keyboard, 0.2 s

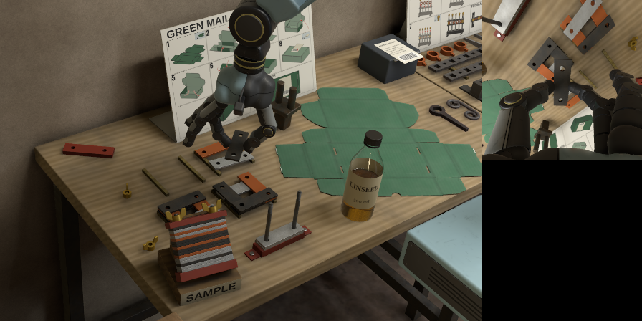R 68 896 1266, -4 100 2, -98 -4 20, 23, tips 0 -24 175, 30 95 176, 0 22 178, -30 108 171. Base. Camera 1030, 5 60 80, 100 -8 0

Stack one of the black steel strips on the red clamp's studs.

> d20 r5 s41 e11 x15
